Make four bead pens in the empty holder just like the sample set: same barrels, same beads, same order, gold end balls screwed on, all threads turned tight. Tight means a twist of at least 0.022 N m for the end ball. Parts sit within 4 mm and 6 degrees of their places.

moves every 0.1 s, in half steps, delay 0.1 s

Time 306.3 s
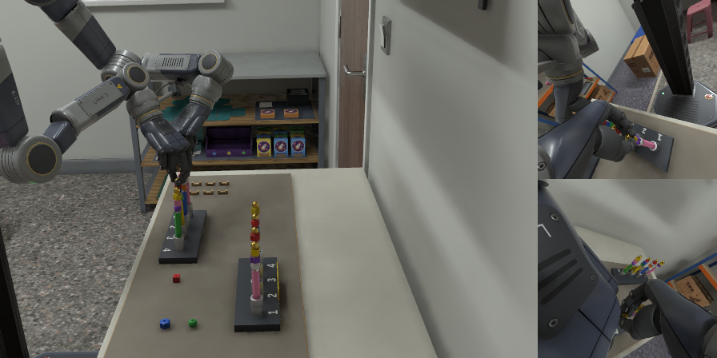C523 R441635562500600500577500437006t515536625i524555625m506558626r490543556l478542551e379604516 L441635590500600500563500578005t515464624i523449624m506441626r490458556l478458551e395592645

R498500500500462498500t500497500i500503500m500503500 L496500499500462500500t500503500i500496501m500497500
R496500499500440500500t500496500i500504500m500504500 L496498497500440498500t500504500i500495501m500496500
R494500499500420500500t500495500i500506500m500505500r500499502l500499501 L496498497500422498500i500495500e420538491
R496500499500412500500t500497500m500503500r500498506l501498505 L496498499500412500500i500494500m500499500r500502503l500501504
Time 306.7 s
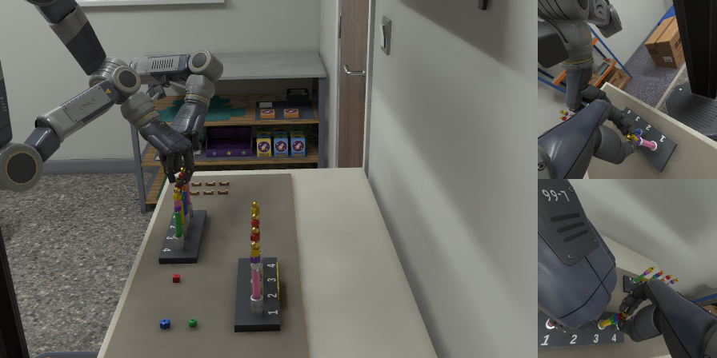C523 R441635562499600500597501476014t515532625i524559625m506562626r490543556l478542551e366607512 L441635590500600500524500597013t514468624i524443625m506436626r490458556l478458551e382599644

R498498500502410500500r500498504l500499504 L498498500500410500500i500494500r500502506l500501503
R500498498502410498500r500497504l500499503 L500500500500412500500r500501505l501502506
R500498498503410496500r500498504l501498503 L500500498500412500500i500497501r500500503
R500500498500410498500i500501500l501498503 L498498498502410500500r500500502l500500503
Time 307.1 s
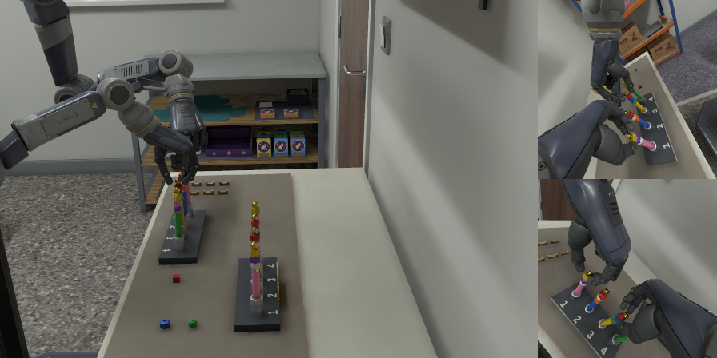C523 R441635563499600500590501543018t515530625i524563625m506563626r490539562l478539556e354607514 L441635590500600499457500590017t515469624i524437625m506437626r490459562l479461557e361606631

R500498498500410498500 L498498500502410500500t500501500r500500502l500500502
R498498498502410500500r500501502l500500502 L498500500502412498500r500500502l500500502
R498500500502410500500 L498500500502412498500r500500502
R498500500500410500500l500501501 L496500497502412500500r500500502e455488449
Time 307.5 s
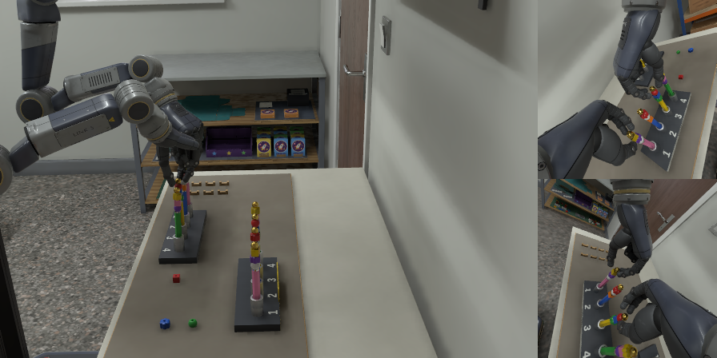C523 R441635562500600500543500590019t515530625i524563625m506563626r490540565l479538559e365607510 L441635591500600500409500542018t514470624i524437626m506437626r490459564l479461559e345606615

R498500500500410500500l500501501e597478459 L496500497500412500500r500500502
R498498500500412502500r500500501 L498500498500414500500
R498498498500416502500 L498502498502418500500
R498500502500416502500 L496504501504418501500e519496463
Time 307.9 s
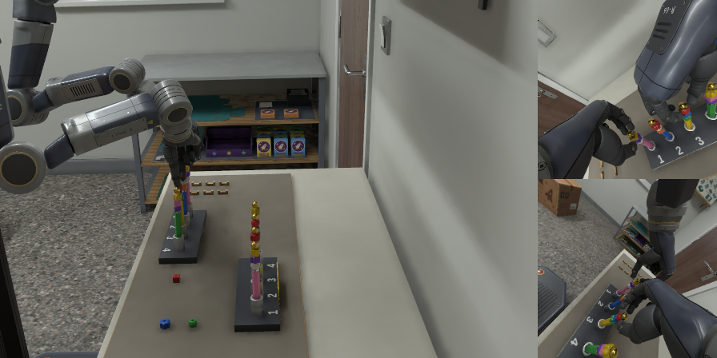C523 R441635562500600500478500598019t515530625i524563625m506563626r490540566l478539560e385601503 L441635590499600499403499478018t514470624i524437626m506437626r490459566l479461559e343605609

R498500502500416500500 L495502503502416498500
R498498500500438500500 L498496498500438498500
R498498498500474500500 L498496498500474500500
R496498499500494500500
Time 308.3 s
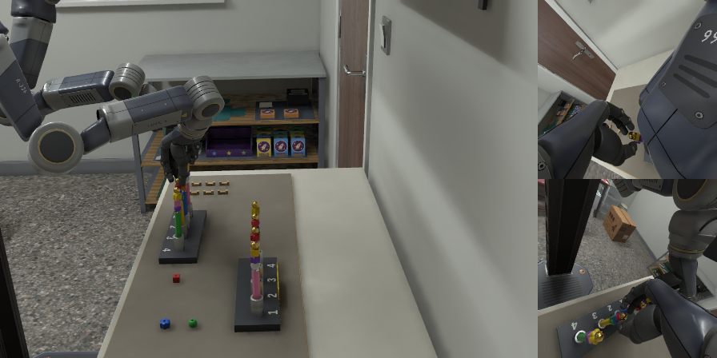C523 R441635562500600500438500579019t515530625i524563625m506563626r490540566l478539560e398594503 L441635590500600500421500438018t514470624i524437626m506437626r490459566l479461559e345601594

hold
hold
hold
hold
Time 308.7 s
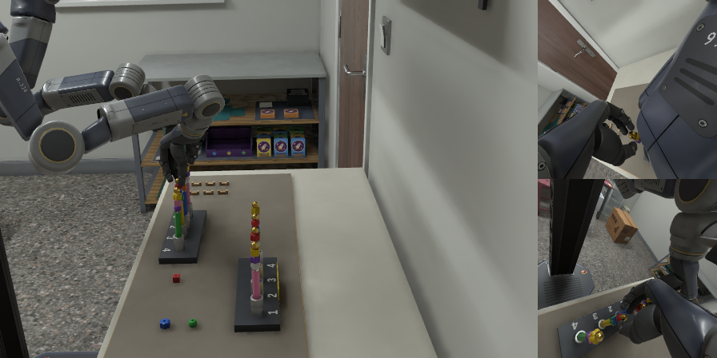C523 R441635562500600500438500578019t515530625i524563625m506563626r490540566l478539560e398594503 L440635590500600500421500438018t514470624i524437626m506437626r490459566l479461559e345601594

R498500502
hold
hold
Rt500502499m501498499 Li500502500m500501500
R500498500t500506499i500496500m501494499 L502498500t501496501i500506500m500506500
